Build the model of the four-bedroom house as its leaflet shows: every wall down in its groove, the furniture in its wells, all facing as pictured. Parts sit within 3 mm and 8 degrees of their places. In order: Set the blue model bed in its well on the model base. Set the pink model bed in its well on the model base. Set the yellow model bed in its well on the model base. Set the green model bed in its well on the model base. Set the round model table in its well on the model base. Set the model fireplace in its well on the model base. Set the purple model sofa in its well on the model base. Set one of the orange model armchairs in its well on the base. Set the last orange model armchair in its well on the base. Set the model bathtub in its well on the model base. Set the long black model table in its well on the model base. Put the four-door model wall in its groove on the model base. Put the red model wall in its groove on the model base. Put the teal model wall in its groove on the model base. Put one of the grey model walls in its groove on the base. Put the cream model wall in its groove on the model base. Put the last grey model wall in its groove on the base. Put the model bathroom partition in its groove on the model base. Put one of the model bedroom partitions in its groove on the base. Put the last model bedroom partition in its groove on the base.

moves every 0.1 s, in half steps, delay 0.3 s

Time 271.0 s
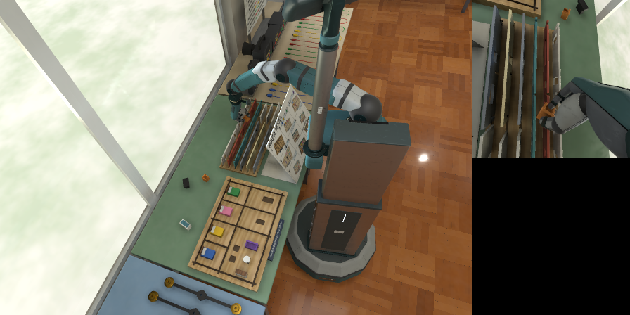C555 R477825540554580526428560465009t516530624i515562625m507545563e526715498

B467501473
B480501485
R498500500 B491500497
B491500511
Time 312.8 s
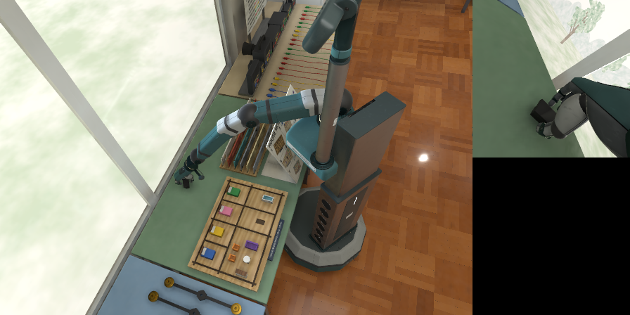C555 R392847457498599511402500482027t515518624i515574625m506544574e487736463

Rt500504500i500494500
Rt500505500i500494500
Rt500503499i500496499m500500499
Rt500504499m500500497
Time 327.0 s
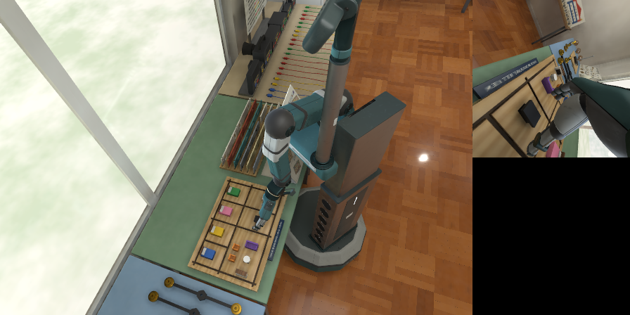C555 R487834397459590515467501405096t515488623i521605624m504605626e512696416

R419474601495542494500t500511500i500488500m500488500
R416474609496544496500t500513500i500488500m500488500
R422476617494544496500t500511500i500489500m500488500
R432480623494544496500t500509500i500488500m500488500
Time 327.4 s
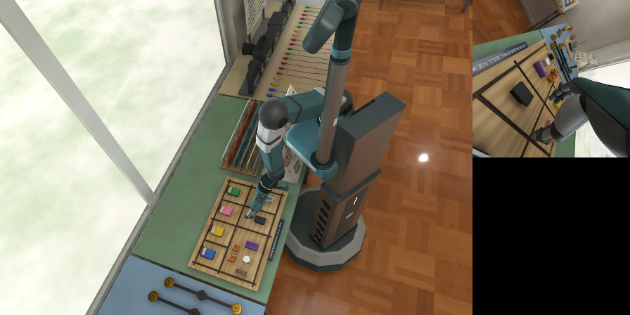C555 R477830409464591520451500413068t515506625i521588625m504589625e507692426

R440482631495542498500t500509500i500487500m500488500
R445484635495542498500t500510500i500489500m500488500
R453490638495542498500t500511500m500495500
R463494640495542498500t500505500m500495500
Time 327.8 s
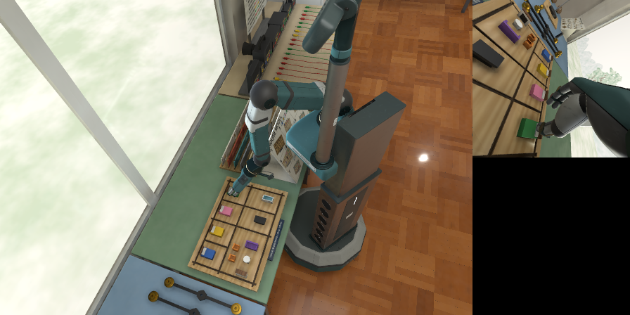C555 R462826433475593525426499433039t515520625i521572626m504574625e502688444

R473500643493542499500m500499500
R483504645493542499500t500504499i500496499m500496500
R490506646493542499500t500502499i500499499m500499499
R497508645494542501500t500502500m500498500
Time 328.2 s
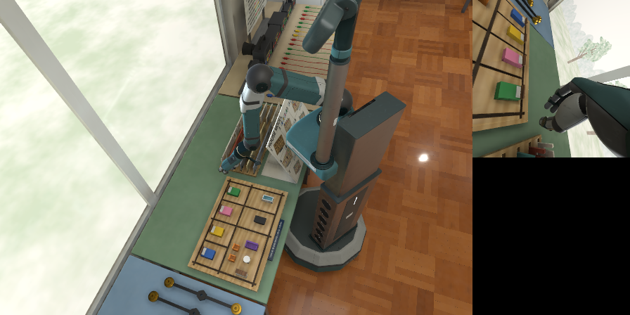C555 R452823460485595527409497458018t515530625i521562626m504565625e499686462

R505512645494540501500i500502500
R516516644494540501500
R526518641494540501500
R533522638494540501500
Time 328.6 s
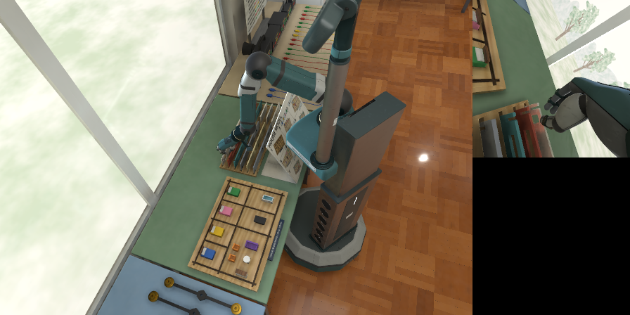C555 R450825489493597525401496488013t515533624i521560625m504562625e499688480

R534520626495534503500
R532518609496530502500
R526512583496522502500
R519508560498516501500
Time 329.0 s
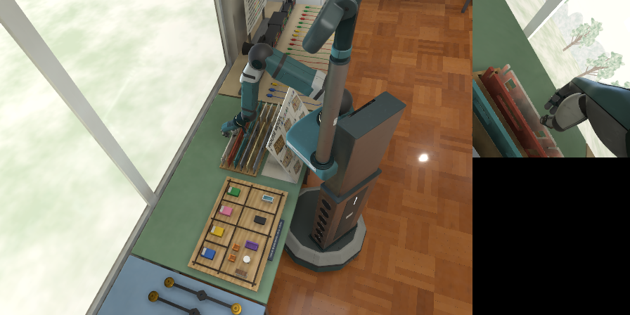C555 R455829518500598520402496518014t515533625i521561625m504561625e503692497

R511504535
R505502515500504500500
hold
hold
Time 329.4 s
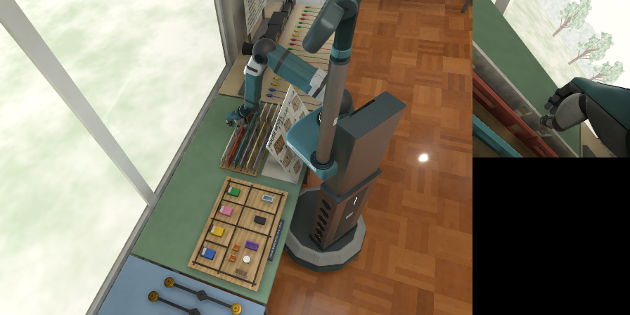C555 R460832536502598517406496535014t515533625i521561625m504561625e506695508

hold
R499508503497500495500
R497516504493500490500
R497524504494500492500
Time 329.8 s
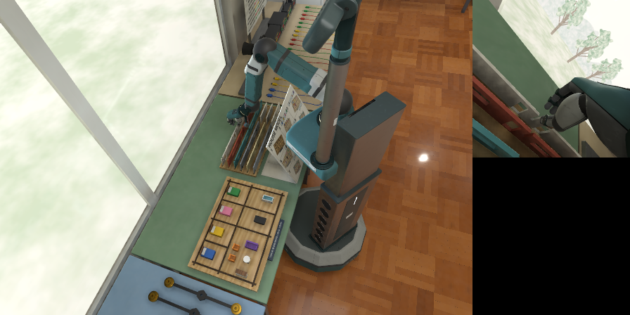C555 R460832537502599517407496536014t515533625i521561625m504561625e507695509

R499526503496500496500
R498524501
R498518501
R498512501500500500500
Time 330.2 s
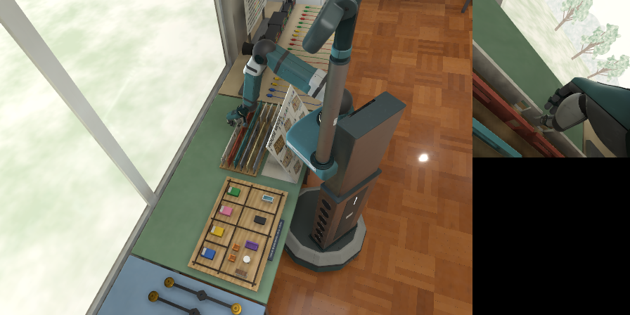C555 R460836538508599514407502537014t515533625i521561625m504561625e506698510

hold
R500500500
hold
Rt500506500i500497501m500495500
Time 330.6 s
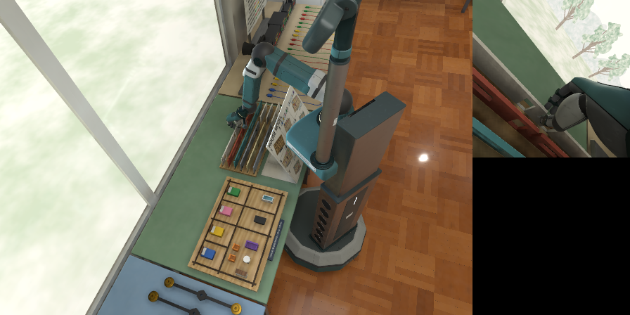C555 R460839538508599513407503537014t515533625i521561625m504561625e505701510

hold
Rt500506500i500495500m500495500
Rt500506500i500493500m500495500
Rt500501500i500494500m500499500
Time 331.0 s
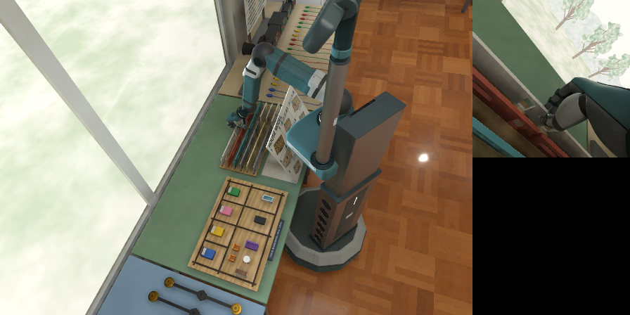C555 R460839538508599513407503537010t515535625i521560626m504559626e505701510

Ri500494499
Rt501512496i499494497m500496498
Rt502522492i499490495m500493497
Rt503528488i499486493m501492496
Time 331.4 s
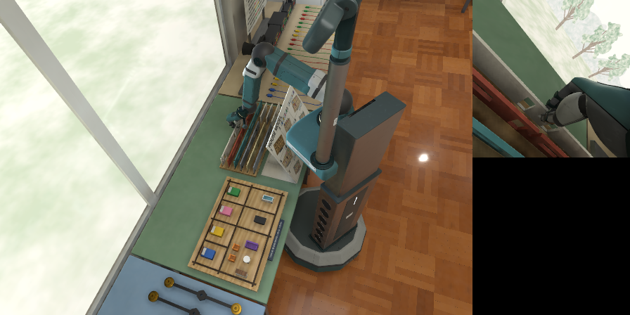C555 R460839538508599513407503537003t515537626i521555627m504556626e505701510

Rm501492496
Rt502525489i499485493m501491495
hold
hold
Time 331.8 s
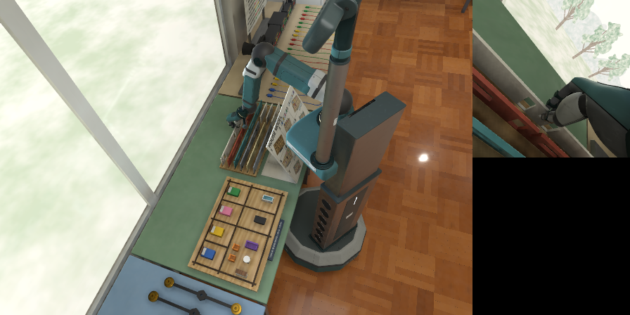C555 R460839538508599513407503537000t516540625i522554625m504555626e505701510

Rt502524489i497488495m500491496
hold
Ri498488495
hold
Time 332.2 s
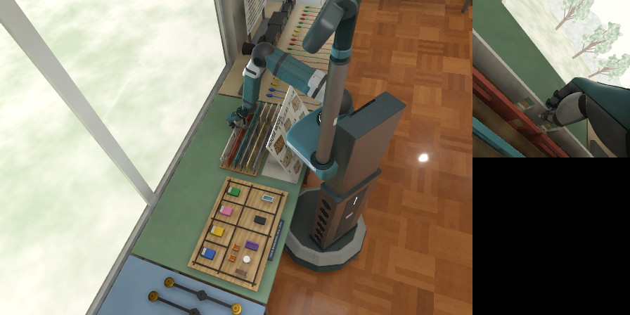C555 R460839538508599513407503537000t516540625i523554625m505555625e505701510

Rt502524490
hold
hold
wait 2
R499472498
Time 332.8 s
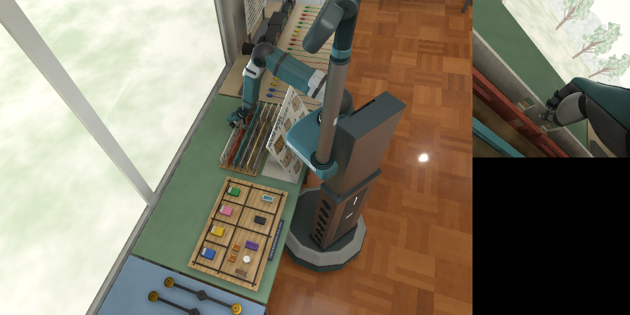C555 R460839538508599513407503537000t516541625i522555626m504555626e505701510

R496444493500498500500
R488422477500494500500
R480408461501490502500
R471396447501486502500
R465388439501484502500
